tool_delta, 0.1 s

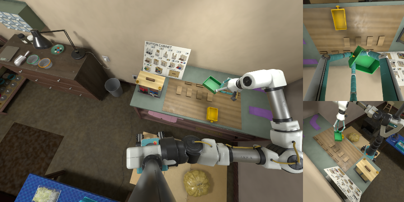R 489 728 359, 6 95 29, -70 -17 70, 31, tips 0 -16 201, 21 13 199, -22 12 200. Base. Camera 1031, 0 94 35, 100 1 0

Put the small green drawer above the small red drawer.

R527550484499500452485t500513496i498490498m502490498 B500500500
